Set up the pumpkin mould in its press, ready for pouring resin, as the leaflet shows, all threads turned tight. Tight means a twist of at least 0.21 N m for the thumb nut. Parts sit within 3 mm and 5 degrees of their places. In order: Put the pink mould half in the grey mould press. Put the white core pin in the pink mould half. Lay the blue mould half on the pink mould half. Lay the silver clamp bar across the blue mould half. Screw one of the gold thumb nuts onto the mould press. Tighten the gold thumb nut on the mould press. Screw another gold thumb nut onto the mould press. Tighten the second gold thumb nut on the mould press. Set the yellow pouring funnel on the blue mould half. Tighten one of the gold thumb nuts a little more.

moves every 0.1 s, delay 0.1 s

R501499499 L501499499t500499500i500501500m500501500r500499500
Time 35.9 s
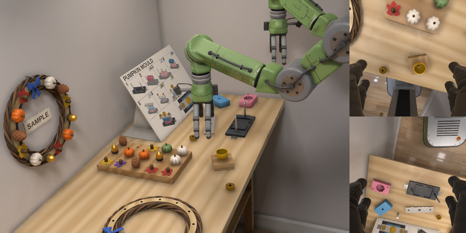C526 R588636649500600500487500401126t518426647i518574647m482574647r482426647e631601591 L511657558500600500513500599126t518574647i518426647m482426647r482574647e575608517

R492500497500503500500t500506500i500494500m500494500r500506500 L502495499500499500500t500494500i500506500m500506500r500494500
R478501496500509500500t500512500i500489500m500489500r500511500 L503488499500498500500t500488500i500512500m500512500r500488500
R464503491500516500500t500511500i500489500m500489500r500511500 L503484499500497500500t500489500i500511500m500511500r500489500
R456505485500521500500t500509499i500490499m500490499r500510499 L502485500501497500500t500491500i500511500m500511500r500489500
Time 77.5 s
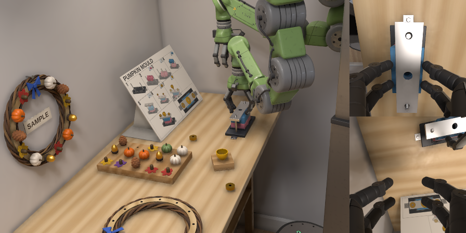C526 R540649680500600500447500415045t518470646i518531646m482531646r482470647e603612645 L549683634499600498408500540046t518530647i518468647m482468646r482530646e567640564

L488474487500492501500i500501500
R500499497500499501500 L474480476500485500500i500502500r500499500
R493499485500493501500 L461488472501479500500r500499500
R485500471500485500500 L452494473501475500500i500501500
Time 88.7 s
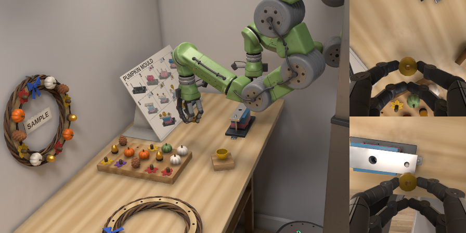C526 R565675647500600500525500597022t518481647i518520646m482507642r482495642e638629628 L504677606499600499556500417024t518520646i518480646m482493642r482506642e562637560

L555501480501496499500
L553502476501496499500
L546502477500497499500
L539502480500498499500
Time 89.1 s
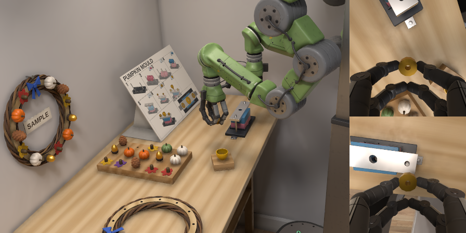C526 R565675646500600500525500597022t518481647i518520646m482507642r482495642e638629628 L525677597499600500560501420024t518520646i518480646m482493642r482506642e578638546

L527501486
L516501492499499499500
L507500496
hold
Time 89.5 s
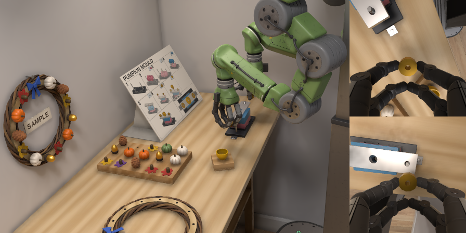C526 R565675646500600500525500597022t518481647i518520646m482507642r482495642e638629628 L532677593500600500561500421024t518520646i518480646m482493642r482506642e583637539

hold
L500500500
hold
hold
R500500499 L500500500
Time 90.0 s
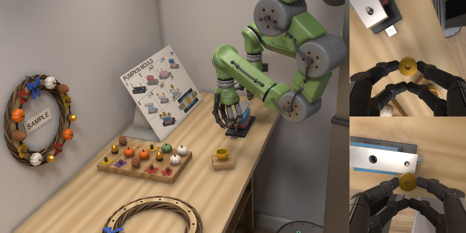C526 R565675646500600500525500597022t518481647i518520646m482507642r482495642e638629628 L532677593500600500561500421024t518520646i518480646m482493642r482506642e583637539

hold
hold
R500500500 L500500499
hold
hold
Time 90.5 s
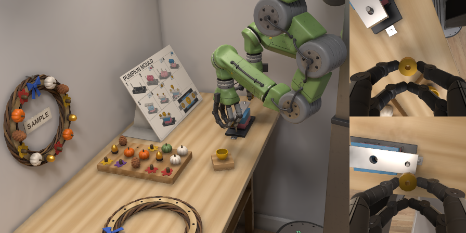C526 R565675646500600500525500597022t518481647i518520646m482507642r482495642e638629628 L532677593500600499561500421024t518520646i518480646m482493642r482506642e583637540

R493499504500485500500
R486500508500471500500
R485504508500471500500
R490507505500479500500
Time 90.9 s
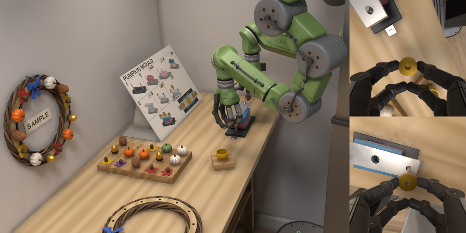C526 R561675649501600500500500600022t518481647i518520646m482507642r482495642e633628629 L532677593500600500561500421024t518520646i518480646m482493642r482506642e583637540

R496505503500489500500
hold
hold
R501500499500500501500
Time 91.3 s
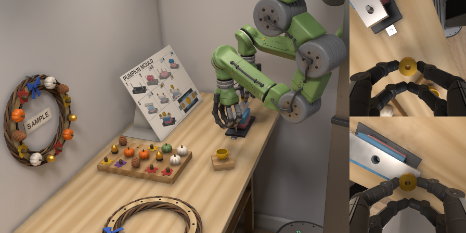C526 R560677650501600500486500599022t518481647i518520646m482507642r482495642e632628629 L532677593500600500561500421024t518520646i518480646m482493642r482506642e583637540

R500500499
hold
hold
R500500500
R500501499
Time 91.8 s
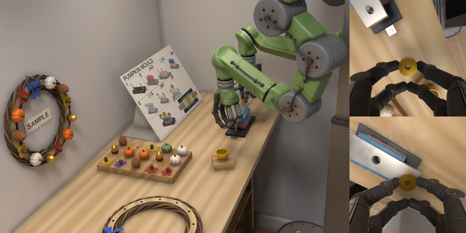C526 R559677650500600500485500599022t518481647i518520646m482507642r482495642e632628629 L532677593500600500561500421024t518520646i518480646m482493642r482506642e583637540

R501503499
R501503500
R501503500
R500503500
